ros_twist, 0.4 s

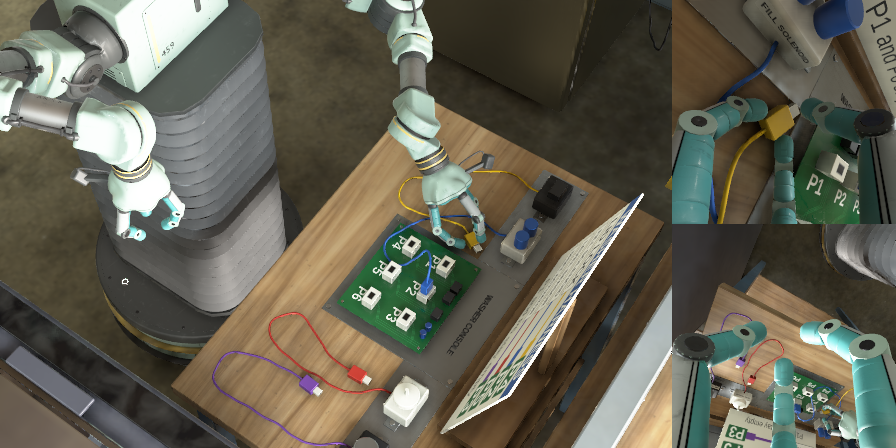R 363 -374 283, 0 0 -100, 0 100 0, 34, tips 0 -25 147, 21 12 147, -21 12 147. L 734 50 22, 71 -18 -68, 66 -16 73, 33, tips 0 25 146, 21 -13 146, -22 -13 146. Base. Camera 1160 -918 1701, -33 42 -84, 81 58 -2

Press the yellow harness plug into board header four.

right_twist: {linear: {x: 0.000, y: 0.000, z: 0.000}, angular: {x: 0.00, y: 0.00, z: 0.00}}
right_gripper: {position: 0.034}
right_thumb: {thumb_x: 0.000, thumb_y: 0.000, thumb_z: 0.000}
right_index: {index_x: 0.000, index_y: 0.000, index_z: 0.000}
right_middle: {middle_x: 0.000, middle_y: 0.000, middle_z: 0.000}
left_twist: {linear: {x: 0.004, y: 0.002, z: 0.001}, angular: {x: 0.00, y: 0.00, z: 0.00}}
left_gripper: {position: 0.036}
left_thumb: {thumb_x: 0.000, thumb_y: 0.000, thumb_z: 0.000}
left_index: {index_x: 0.002, index_y: 0.002, index_z: 0.002}
left_middle: {middle_x: 0.000, middle_y: 0.000, middle_z: 0.000}
cmd_vel: {linear: {x: 0.000, y: 0.000}, angular: {z: 0.000}}
